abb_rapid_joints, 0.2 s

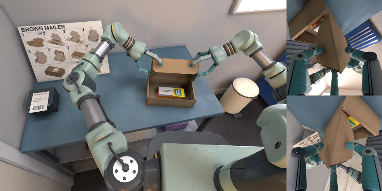R joints 81 34 -67 75 -85 93 7, 570 -76 993, -10 79 -61, -99 -9 5, 66, tips 0 -39 147, 36 22 147, -37 18 146. L joints 82 37 -68 69 -85 101 -4, 572 124 993, -13 -78 -61, 99 -12 -5, 65, tips 0 40 147, 35 -22 146, -36 -19 146. Torso joints 281. Base. Camera -24 192 1544, 59 -2 -81, 2 -100 4
T_ROB_R: MoveAbsJ [81.5,34.4,-66.6,74.6,-85.1,92.6,7.1], vmax, fine, tool0;
T_ROB_R: g_MoveTo 65.6;
T_ROB_R: Set_thumb [0.0,-39.5,146.7];
T_ROB_R: Set_index [35.7,22.2,146.9];
T_ROB_R: Set_middle [-36.7,18.2,146.4];
T_ROB_L: MoveAbsJ [82.5,37.3,-67.6,69.3,-84.7,100.6,-4.0], vmax, fine, tool0;
T_ROB_L: g_MoveTo 65.2;
T_ROB_L: Set_thumb [0.0,40.2,146.9];
T_ROB_L: Set_index [34.7,-22.0,146.4];
T_ROB_L: Set_middle [-35.9,-18.9,146.3];
Set_torso [281.5];
Set_base [0.0,0.0,0.0];

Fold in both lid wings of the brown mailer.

T_ROB_R: MoveAbsJ [78.3,38.5,-64.8,86.3,-87.7,84.8,8.2], vmax, fine, tool0;
T_ROB_R: g_MoveTo 48.8;
T_ROB_R: Set_thumb [0.0,-39.7,146.7];
T_ROB_R: Set_index [30.1,19.6,146.0];
T_ROB_R: Set_middle [-29.7,18.2,146.4];
T_ROB_L: MoveAbsJ [78.3,42.3,-64.4,81.8,-85.5,91.8,-3.1], vmax, fine, tool0;
T_ROB_L: g_MoveTo 60.3;
T_ROB_L: Set_thumb [0.0,40.7,146.5];
T_ROB_L: Set_index [31.7,-19.0,146.4];
T_ROB_L: Set_middle [-32.2,-18.3,145.9];
